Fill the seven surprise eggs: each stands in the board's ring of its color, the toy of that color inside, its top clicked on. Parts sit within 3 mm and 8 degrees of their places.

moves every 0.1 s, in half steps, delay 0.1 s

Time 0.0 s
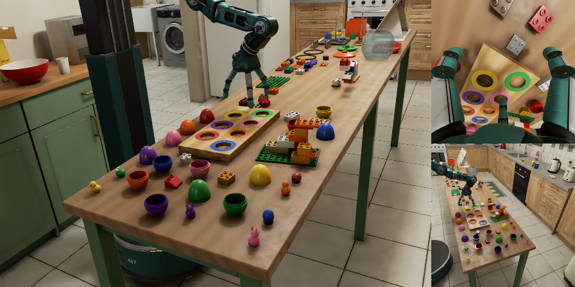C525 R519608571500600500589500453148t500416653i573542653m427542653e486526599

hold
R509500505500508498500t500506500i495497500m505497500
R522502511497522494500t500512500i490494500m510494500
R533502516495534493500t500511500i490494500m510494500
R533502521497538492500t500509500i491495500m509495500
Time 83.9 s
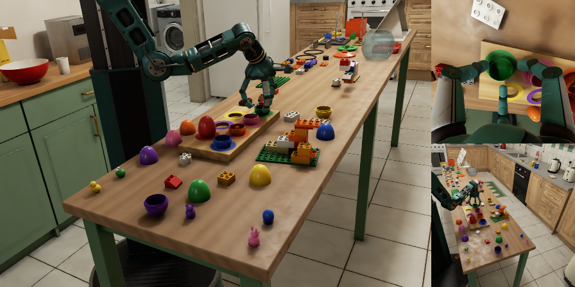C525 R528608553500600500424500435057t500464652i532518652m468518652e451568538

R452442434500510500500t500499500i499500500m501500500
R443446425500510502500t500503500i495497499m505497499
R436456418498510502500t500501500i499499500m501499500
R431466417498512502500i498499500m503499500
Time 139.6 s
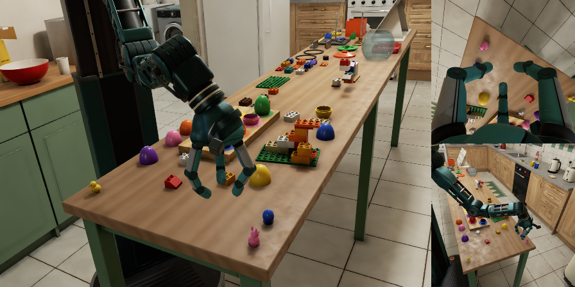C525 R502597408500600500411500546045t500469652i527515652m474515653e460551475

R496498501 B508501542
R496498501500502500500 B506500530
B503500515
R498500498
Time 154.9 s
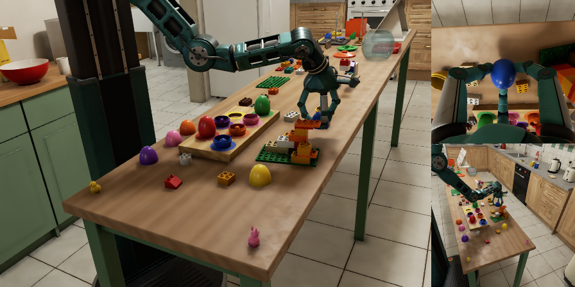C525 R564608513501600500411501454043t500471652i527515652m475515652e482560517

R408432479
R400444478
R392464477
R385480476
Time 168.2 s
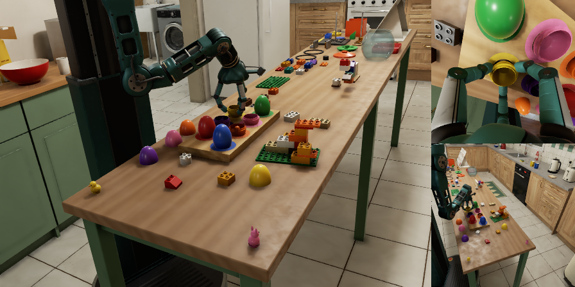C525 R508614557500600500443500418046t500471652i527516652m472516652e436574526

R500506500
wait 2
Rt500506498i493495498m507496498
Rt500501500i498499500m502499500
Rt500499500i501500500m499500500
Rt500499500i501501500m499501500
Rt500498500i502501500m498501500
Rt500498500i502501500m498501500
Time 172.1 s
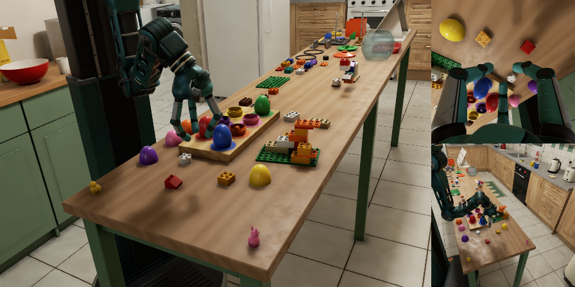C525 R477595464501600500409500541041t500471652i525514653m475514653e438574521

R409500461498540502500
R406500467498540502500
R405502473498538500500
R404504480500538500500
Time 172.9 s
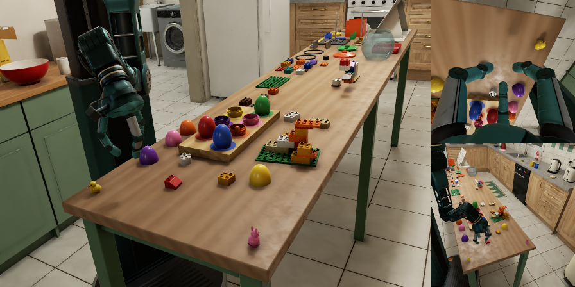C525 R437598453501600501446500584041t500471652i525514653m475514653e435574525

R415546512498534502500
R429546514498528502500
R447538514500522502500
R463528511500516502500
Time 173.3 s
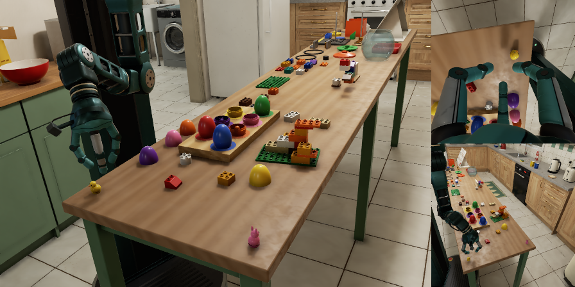C525 R420607456501600500466500594041t500471652i525514653m475514653e437574529

R480516505
R492506501500502502500
R500500500
hold
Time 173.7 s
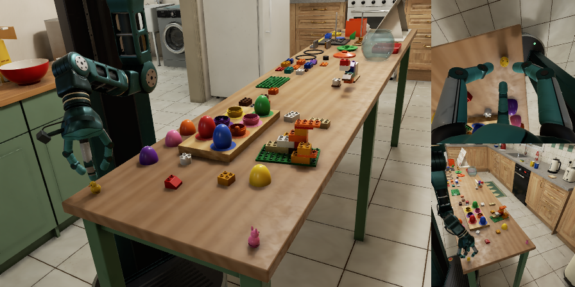C525 R417610457501600500471500596041t500471652i525514653m475514653e438574530

R500502500t500502500i497498500m503498500
R495514497t500504500i495497500m505497500
R491526495t500504500
R493530495t500504500i495497500m505497500
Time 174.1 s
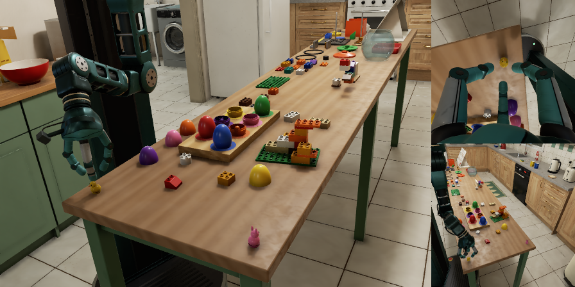C525 R416611457500600500471500596037t500473652i523513653m477513653e438574530

R495528497t500504500i495497500m505497500
R498522498t500504500i495497500m505497500
R500516500t500504501i495497500m505497500
Rt500504501i495497500m505497500
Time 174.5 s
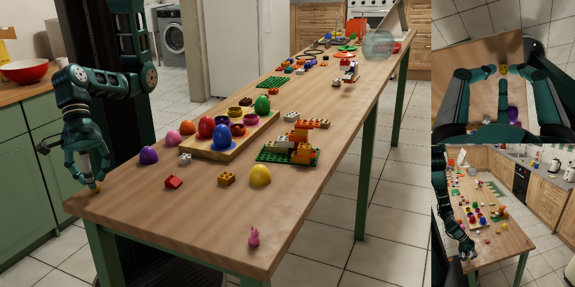C525 R415617456500600500471500596025t500478652i517510653m483510653e438574530

Rt500505500i495497500m505497500
Rt500506500i495497500m505497500
Rt500506499i495497499m505497499
Rt500501499i498499499m502499499
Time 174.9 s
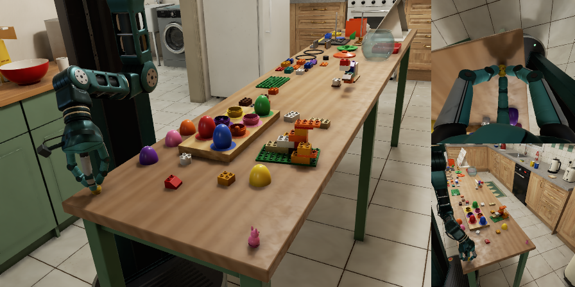C525 R415618456500600500471500596012t500484653i512507653m488507653e438574531

Rt500504498i494497497m506497497
hold
Ri495497497m505497497
hold
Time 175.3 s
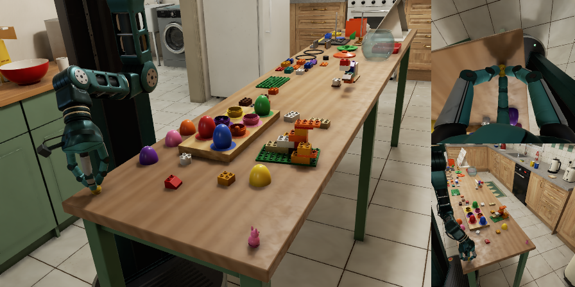C525 R415618456500600500471500596011t500484653i511506653m489506653e438574531

R500496500
R506480499500498500500
R514462496500494500500
R533444491500488500500
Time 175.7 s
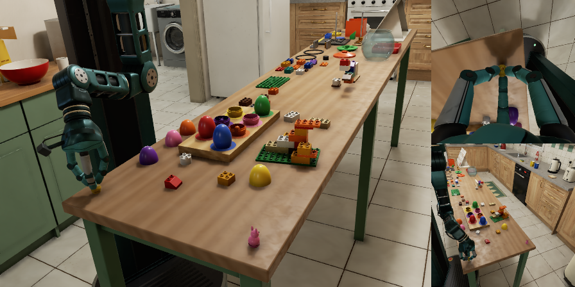C525 R416615456500600500470500595011t500484653i511506653m489506653e438574530

R553432486500480500500
R570426484500472500500
R583430486500466500500
R594442491500462500500
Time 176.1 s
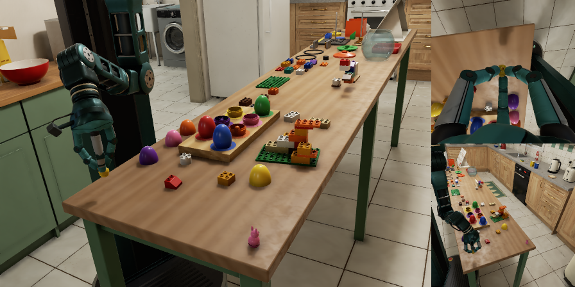C525 R428601453499600500455500590011t500484653i511506653m489506653e435574524

R599454498500462498500
R602470505502462498500
R603482511502460498500
R602494520502460498500
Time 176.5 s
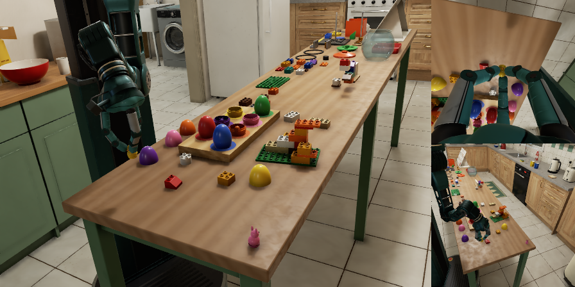C525 R448593453499600500433499574011t500484653i511506653m489506653e436574519

R599498526500460498500
R596500533500460498500
R595500539500460498500
R592502547502460498500
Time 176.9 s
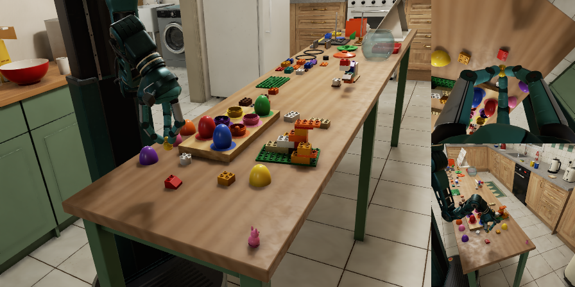C525 R469592459499600500414500552011t500484653i511506653m489506653e438574519

R588502552502460498500
R585500558500460498500
R580500565500462498500
R575500572502462498500
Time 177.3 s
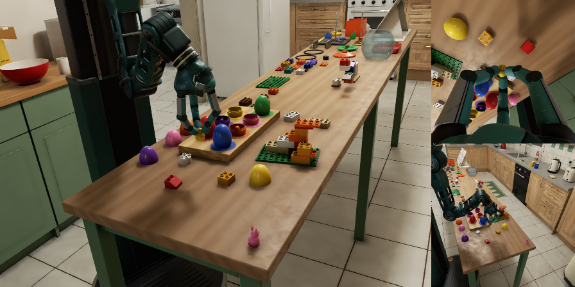C525 R487592471499600499403500525011t500484653i511506653m489506653e441574519

R570500577502462500500
R564500582502460500500
R559502586502460498500
R552502592502460498500
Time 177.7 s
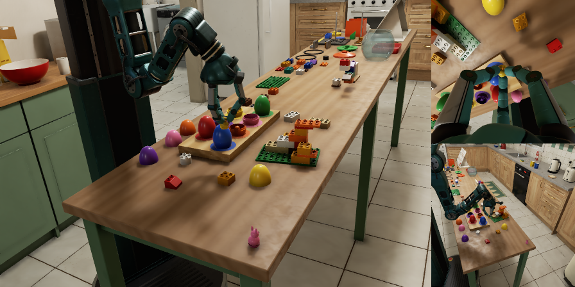C525 R501592487499600500400499497011t500484653i511506653m489506653e443574520

R544500595502460498500
R538500598502460500500
R533500600502462500500
R525500602502462500500
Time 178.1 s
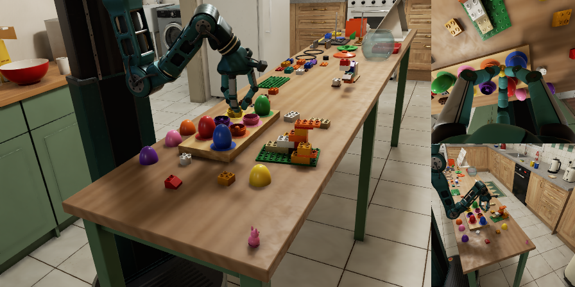C525 R509592504500600500404500472011t500484653i511506653m489506653e444574522

R517500605502460498500
R509504604502460498500
R501508605502462500500
R493514606502462500500
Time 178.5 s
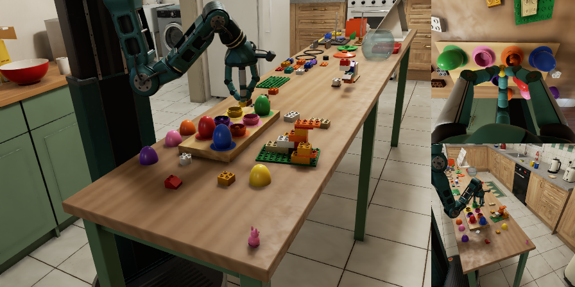C525 R513593529500600500417500444011t500484653i511506653m489506653e445574525

R487520603502462500500
R483526593502464500500
R479526580502470500500t500504498i496497498m504497498
R481520561502476500500
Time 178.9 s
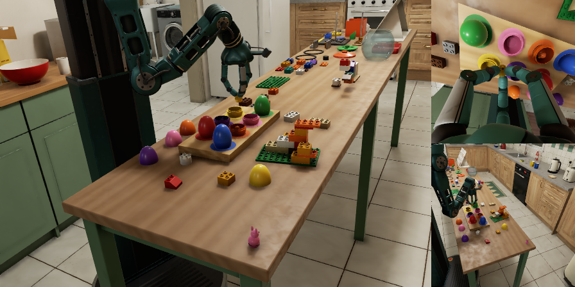C525 R510597549500600500435500424011t500484653i511506653m489506653e443574527

R486514542500484500500
R493508521500492500500
R497504507
R500500500502500500500
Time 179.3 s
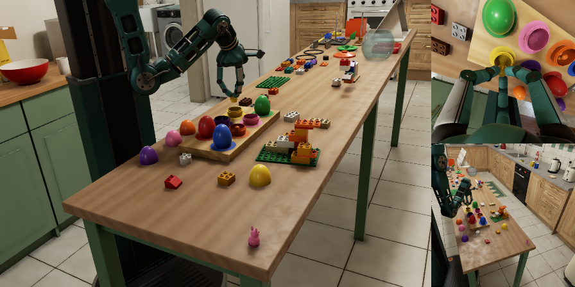C525 R508600557500600499443499418011t500484653i511506653m489506653e442574528

hold
R500502498
R500520498
R500538498
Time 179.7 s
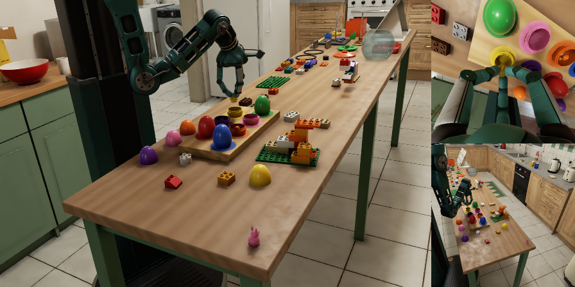C525 R508600557500600500443500418011t500484653i511506653m489506653e441574527

R500548498
R500544498
R498534498
R500520500
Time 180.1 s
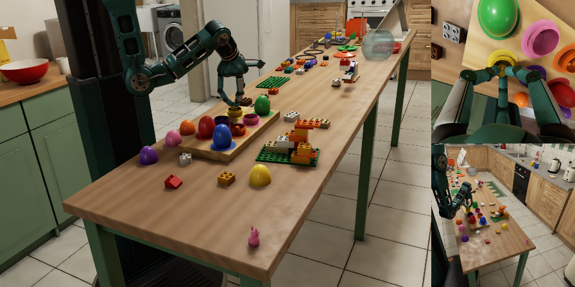C525 R507608557500600500443500418011t500484653i511506653m489506653e438574527

hold
R500502500
hold
hold
Rt500502499i498499499m502498499
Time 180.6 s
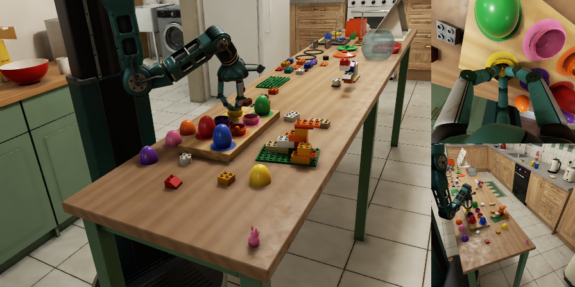C525 R507611557500600500443500418011t500484653i511506653m489506653e437574526

Rt500499500i499500500m501500500
Ri501501500m499501500
Rt500498500i502501500m498501500
Rt500499500
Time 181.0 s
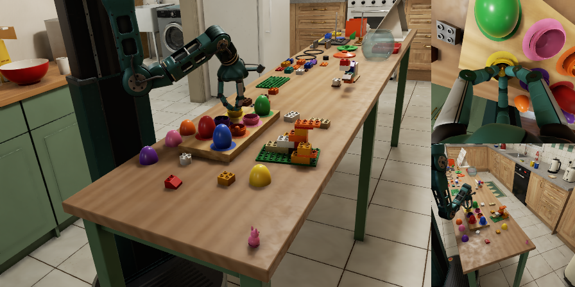C525 R507611557500600500443500418014t500483653i512507653m488507653e437574526

hold
R500488500
R500468500
R500464500t500501500i501501500m499501500
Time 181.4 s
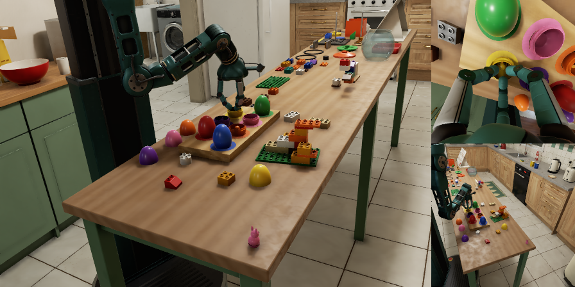C525 R507608557500600500443500418015t500482653i513507653m487507653e438574527

Rt500502500
R500496500
hold
hold
R501502494t500495500i504502500m496502500
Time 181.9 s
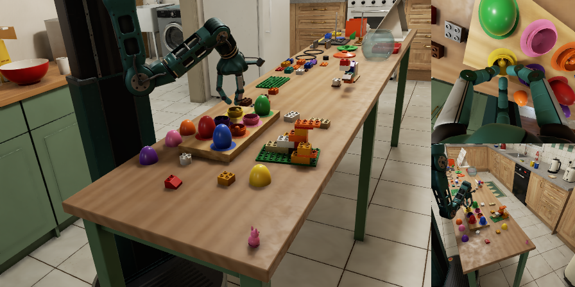C525 R507606557500600500443500418016t500484653i514508653m486508653e439574527

R500504486t500489500i509505500m491505500
R499510482i509505500m491505500
R499516482t500493500i507504500
R500516486500498500500
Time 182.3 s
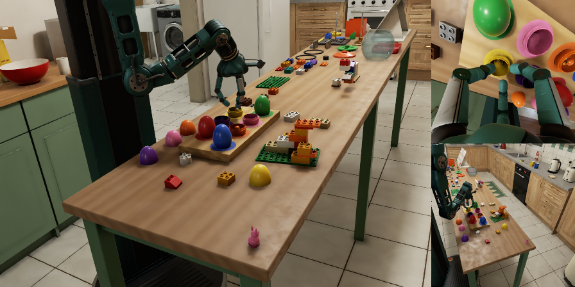C525 R507608553500600500443500418035t500474653i522513653m478513653e437574526

R499514492
R500512498
R500512500
R500508500
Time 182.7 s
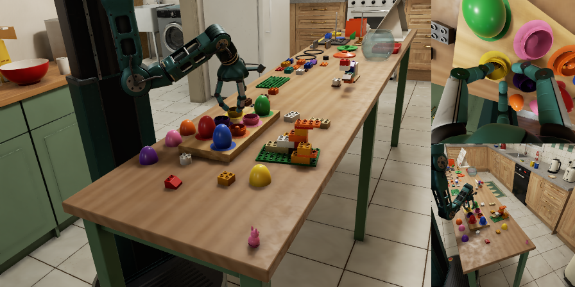C525 R507610552500600500444500417038t500473653i524514653m477513653e436574526

R500504500
R498502500
R496500499
R494500499
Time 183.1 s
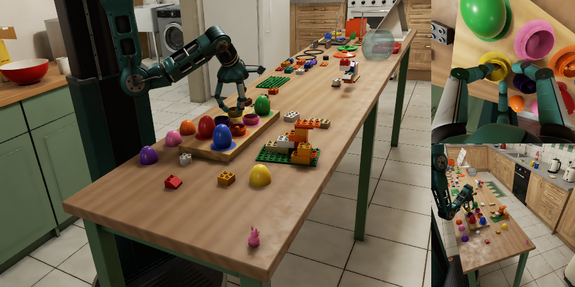C525 R507611552500600500444500417038t500473653i524514653m477513653e436574526

R496500499
R498500498
hold
R500494500
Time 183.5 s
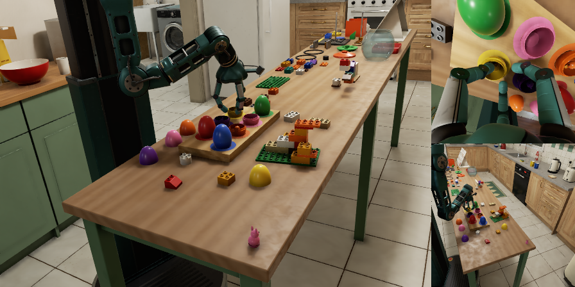C525 R506611552500600500444500417038t500473653i524514653m477513653e435574526

R500488500
R500484500
R500484502
R501482506
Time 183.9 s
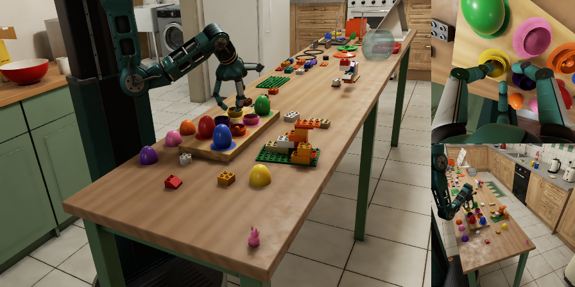C525 R506609552500600500444500417038t500473653i524514653m477513653e435574526

R503480510
R503488508
R501496504
hold
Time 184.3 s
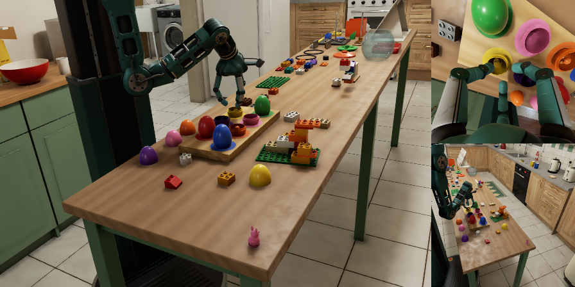C525 R507606554500600500444500417038t500473653i524514653m477513653e437574526

hold
R505496479500508500500t500498500i502501500m498501500
R512492458500518500500t500493500i506504500m493504500
R521490434500528500500t500488500i511506500m489507500
R524488418500532500500t500484500i514508500m486508500
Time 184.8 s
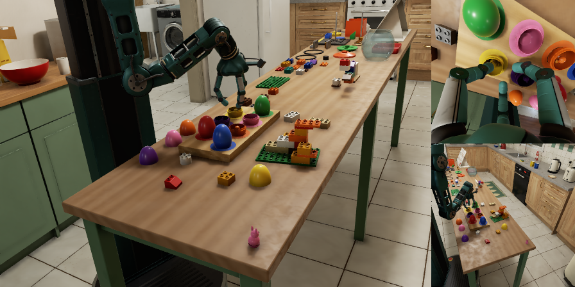C525 R508605548500600500437500422046t500468653i527516653m473516653e438574526

R524488404500536500500t500487500i512507500m488507500
R524490400498540500500m493504499
R522494398498540500500
R521496396498540500500
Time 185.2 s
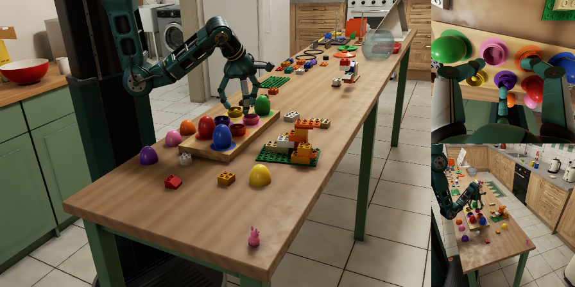C525 R513602531500600501421500439075t500454653i539523653m461523653e440574526

R518498390498540500500
R516498389498540500500
R514500385498538500500
R511500383498538500500
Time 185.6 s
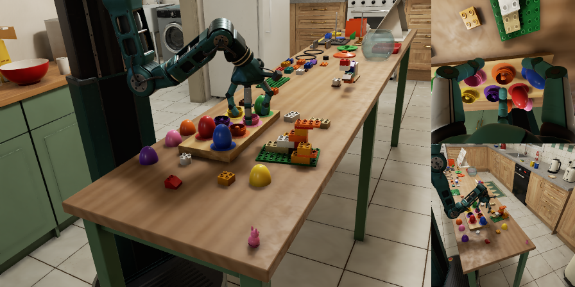C525 R517602505500600501405500468077t500453653i540523653m460523652e447573521

R507504384498536500500
R504506386498534500500
R502512387498532500500
R500518389498530500500
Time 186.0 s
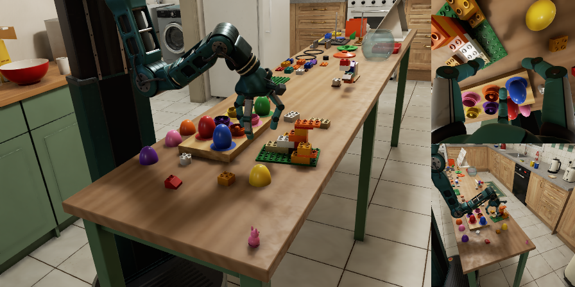C525 R519603481500600501400500493077t500453653i540523653m460523652e453572513

R496522400498526500500
R494522414498522498500
R495518434498516498500
R495512454498510500500
